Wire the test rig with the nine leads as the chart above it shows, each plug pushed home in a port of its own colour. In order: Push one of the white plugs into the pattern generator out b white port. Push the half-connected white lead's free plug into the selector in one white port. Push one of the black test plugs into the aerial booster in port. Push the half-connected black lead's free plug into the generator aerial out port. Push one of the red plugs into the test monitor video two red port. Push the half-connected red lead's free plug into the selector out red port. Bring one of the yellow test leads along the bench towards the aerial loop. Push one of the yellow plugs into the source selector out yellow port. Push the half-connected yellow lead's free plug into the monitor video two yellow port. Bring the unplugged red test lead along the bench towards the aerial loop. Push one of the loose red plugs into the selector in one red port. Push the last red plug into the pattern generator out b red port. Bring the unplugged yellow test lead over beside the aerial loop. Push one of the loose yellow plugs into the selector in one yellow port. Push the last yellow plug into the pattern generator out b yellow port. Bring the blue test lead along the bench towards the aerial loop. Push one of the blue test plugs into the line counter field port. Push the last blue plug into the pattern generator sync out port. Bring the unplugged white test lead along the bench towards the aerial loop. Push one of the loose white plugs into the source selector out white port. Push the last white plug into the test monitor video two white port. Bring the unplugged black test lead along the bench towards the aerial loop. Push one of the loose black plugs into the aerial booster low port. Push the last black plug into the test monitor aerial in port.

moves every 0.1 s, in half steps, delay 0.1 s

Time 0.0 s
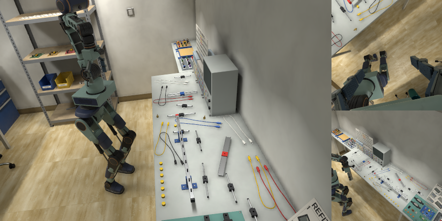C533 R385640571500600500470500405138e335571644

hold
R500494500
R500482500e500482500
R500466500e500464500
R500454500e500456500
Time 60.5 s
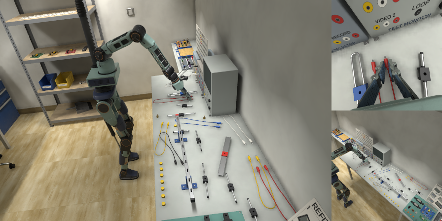C533 R520741659550587499498500400012e441604653

hold
R492486502
R486466502
R488444493
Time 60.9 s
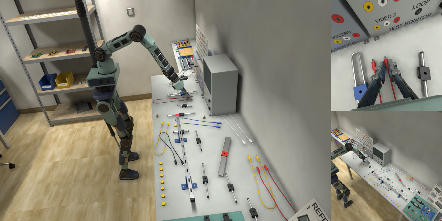C533 R519740659550587499498500400012e441603653

R495432483500498500500
R520434464500494500500
R546446445501492502500
R559476433501492502500
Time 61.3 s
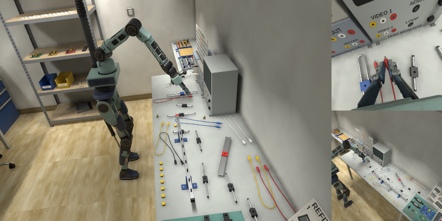C533 R520727655550586500500500400012e436593655

R561504434500492500500
R559526456e531556492
R555534480
R543530499
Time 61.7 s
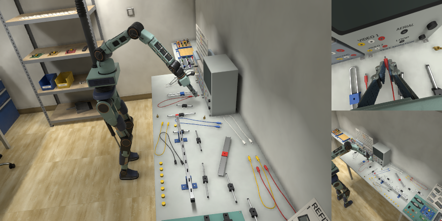C533 R532726642549587504506501400012e440601654

R530522503
R515512500
hold
hold
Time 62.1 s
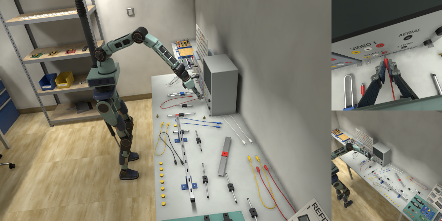C533 R539731642549587503505501400012e444608657

hold
hold
R506500500
R513502501
R515502500498500501500
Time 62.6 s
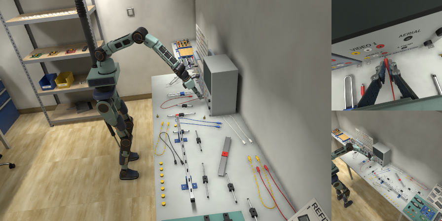C533 R540731642550587503505501400012e445609657

R513502501
R513500501
R515500500
R519498501499500498500
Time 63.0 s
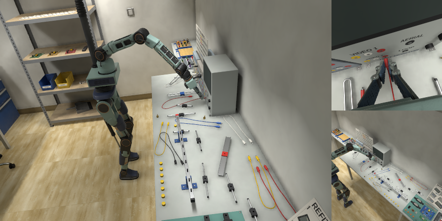C533 R543731642549587502505500400012e446611659

R523498502501500496500
R527496501500500494500
R530496503
R530496503
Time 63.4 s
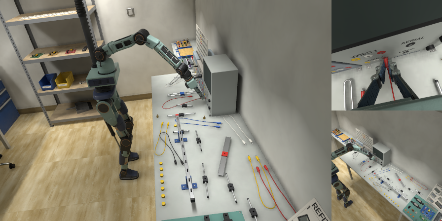C533 R544731642549587503505500400012e447612659

R521496501
R511496501
R502496501499500496500
R496498501
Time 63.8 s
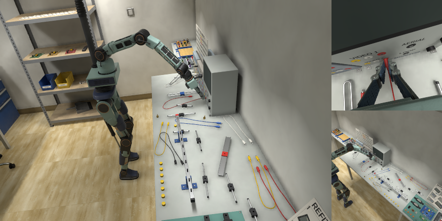C533 R545731642550587503505500400012e447613659

R494498502500500500500
hold
hold
R494498500501498502510
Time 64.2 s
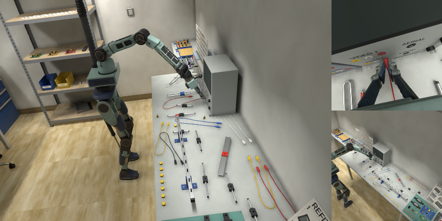C533 R545731642550587502505500400012e447612659

R494498500501498502508
hold
hold
R498498501
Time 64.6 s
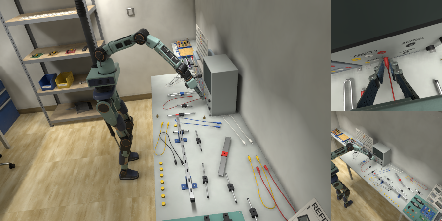C533 R544731642549587503506500400020e447612659

R487488499
R475474498500500500506
R462458497
R454452508
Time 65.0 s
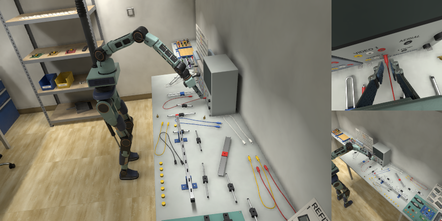C533 R540727642549587503506500400026e445608658

R451466542500504500500
R453486580500508500500
R455500596500508500500
R458506592500508500500
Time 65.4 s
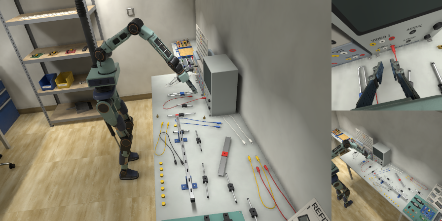C533 R530721653550586501502500400026e439594661

R462514578501508502500
R469524564501508502500
R481528538
R490530519502504499500
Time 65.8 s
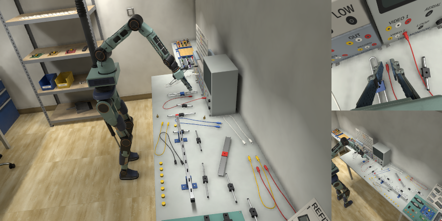C533 R522725669550587498496499400026e438590671

R499518504502502499500
hold
hold
hold
R498518499
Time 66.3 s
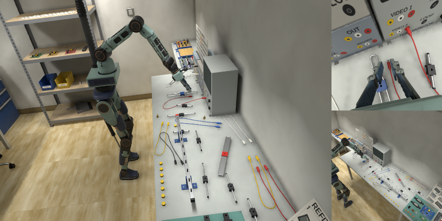C533 R521728670550587498495500400026e440593670

R496536499500502500500
R496548499
R498548499
R498540499
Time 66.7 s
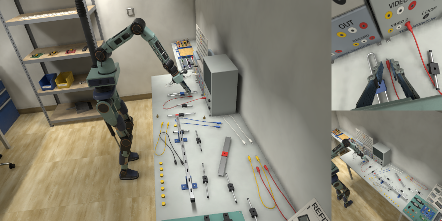C533 R521734670550587497494500400026e442597667

R498530501
R500516500
hold
hold
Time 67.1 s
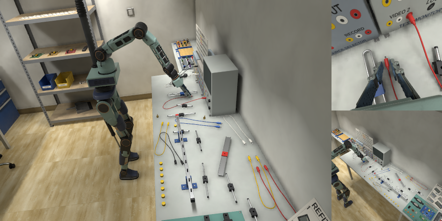C533 R520741670550586497494500400026e444603665

R499502498501502502475
hold
R500502500500500500500
hold
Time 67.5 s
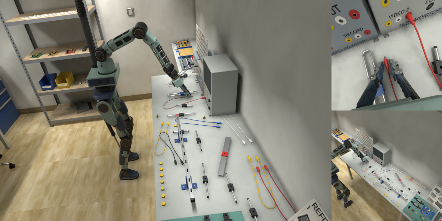C533 R520741669549587497493500400017e445603665

hold
hold
hold
hold
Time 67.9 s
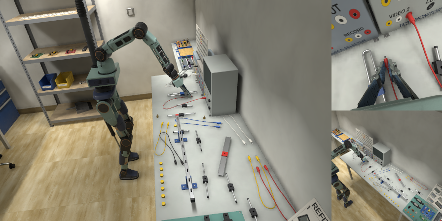C533 R520741670550587497494500400011e445603665

R494484500
R488464501
R486440502500498500500
R491426504
